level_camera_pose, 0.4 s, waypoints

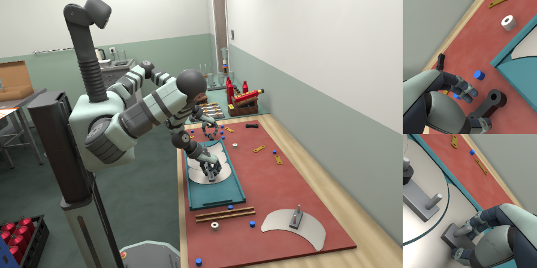R -23 593 882, 0 100 4, 100 0 10, 20, tips 12 22 105, 20 54 105, 5 55 105, -8 36 47. L -14 592 1243, 0 100 0, -98 0 -18, 34, tips 13 -16 105, 20 -62 106, 6 -63 105, -8 -33 55. Base. Camera 1434, -4 43 90, 99 10 0
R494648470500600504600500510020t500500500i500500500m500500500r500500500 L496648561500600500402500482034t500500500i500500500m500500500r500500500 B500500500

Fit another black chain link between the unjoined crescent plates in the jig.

R494648471500600504600500510005t502519494i498489496m500492497 Li500499500
